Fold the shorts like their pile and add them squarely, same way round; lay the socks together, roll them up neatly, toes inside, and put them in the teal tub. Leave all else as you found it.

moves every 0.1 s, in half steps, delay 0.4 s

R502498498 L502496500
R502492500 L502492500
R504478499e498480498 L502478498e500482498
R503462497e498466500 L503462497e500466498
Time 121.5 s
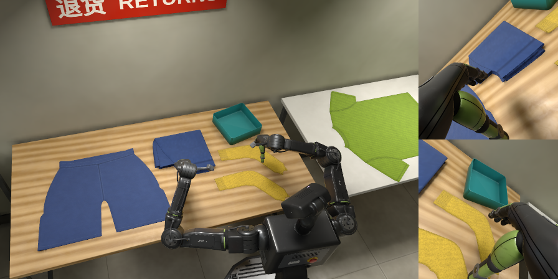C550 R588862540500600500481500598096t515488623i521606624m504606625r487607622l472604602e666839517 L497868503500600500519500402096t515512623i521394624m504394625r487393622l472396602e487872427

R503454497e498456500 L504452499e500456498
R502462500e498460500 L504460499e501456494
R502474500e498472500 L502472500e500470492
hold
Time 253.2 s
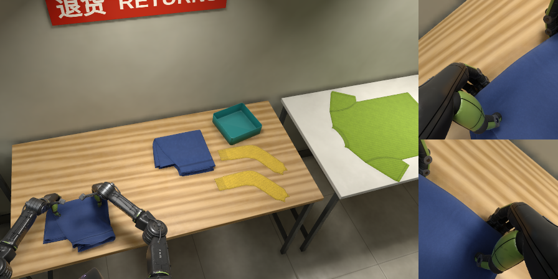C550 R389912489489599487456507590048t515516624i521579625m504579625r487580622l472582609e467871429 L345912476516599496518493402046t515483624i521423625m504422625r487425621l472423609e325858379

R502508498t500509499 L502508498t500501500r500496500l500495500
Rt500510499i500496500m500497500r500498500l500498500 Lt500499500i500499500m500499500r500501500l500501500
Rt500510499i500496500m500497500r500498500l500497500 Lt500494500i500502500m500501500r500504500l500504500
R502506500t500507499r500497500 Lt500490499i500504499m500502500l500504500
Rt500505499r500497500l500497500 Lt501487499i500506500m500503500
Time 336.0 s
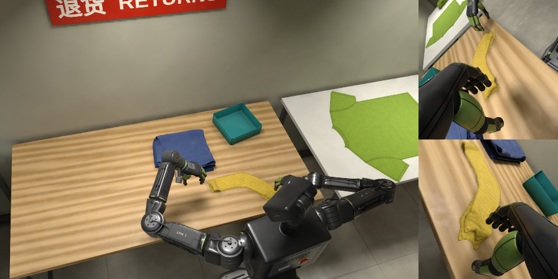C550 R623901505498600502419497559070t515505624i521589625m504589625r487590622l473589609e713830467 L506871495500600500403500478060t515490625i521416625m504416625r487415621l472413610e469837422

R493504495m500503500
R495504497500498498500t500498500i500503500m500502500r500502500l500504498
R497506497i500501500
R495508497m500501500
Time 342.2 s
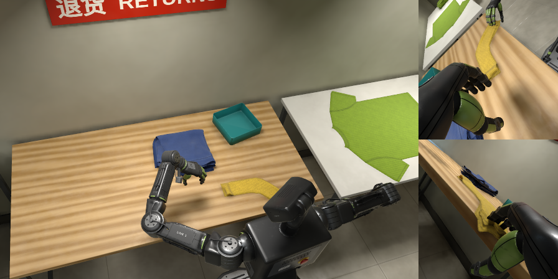C550 R638919491449579533434439544084t515498625i521597626m504598625r487594622l473594608e715830463 L506870495500600500403500478060t515490625i521416625m504416625r487415621l472413610e469837422

R500500498503500503500t500494499i500500499m500499500l500501500
Ri500501499l500502499
R500498498
hold
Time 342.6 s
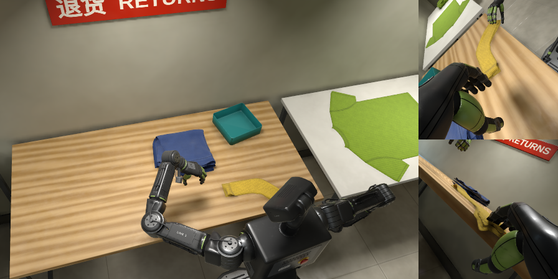C550 R639921491439569539442428538071t515508626i521593626m504595626r487593622l473594607e713837466 L506870495500600500403500478060t515490625i521416625m504416625r487415621l472413610e469837422

hold
R502498498
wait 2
Rt500502500i500498500m500498500r500498500l499501500
R498496498t500504501i500497501m500499500r500494500l499497501
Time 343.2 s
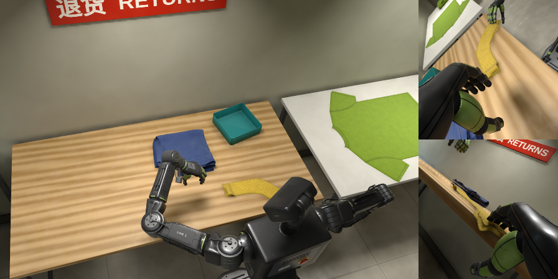C550 R639921491439568540443427537080t515500624i521594625m504595625r487595622l473593608e713838466 L506870495500600500403500478060t515490625i521416625m504416625r487415621l472413610e469837422

R496494501t500509501i500494501m500498500r500494500
R496494501500500498500t500504500m500495500
R496494501i500497500
R496494501t500501499i500497499m500495500r500497500l500498501
R498494500t500502500m500495500
R498494500500500498500t500504500i500496500m500495500r500496500l500496500
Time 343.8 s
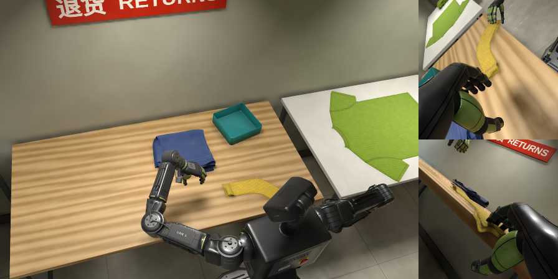C550 R639920491439568540443427537071t515506625i521590626m504593625r487589622l472590609e713838466 L506870495500600500403500478060t515490625i521416625m504416625r487415621l472413610e469837422

R496494499t500501500i500498500m500499500r500495500l500494500
R496494499t500505500i500496501m500499500r500495500
R498494500498500498500t500504500i500495500m500495500r500497500
R498494500t500503500i500498500m500498500r500497500l500498500
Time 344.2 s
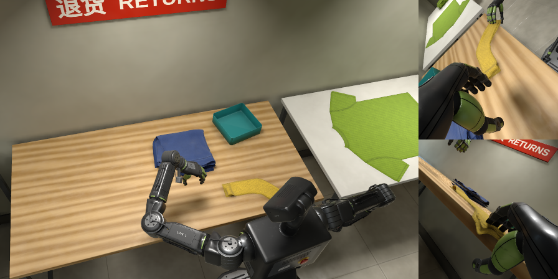C550 R638919491439569539442428538065t515507624i521587625m504587625r487586622l472589609e713837466 L506870495500600500403500478060t515490625i521416625m504416625r487415621l472413610e469837422

R498494500500500498500t500507500i500496500m500497500r500497500l500497500
R496494501500500498500t500504500i500495500m500495500r500496500l500496500
R496494501497500497500t500504500
R496494499t500503500i500495500m500495500r500496500l500497500
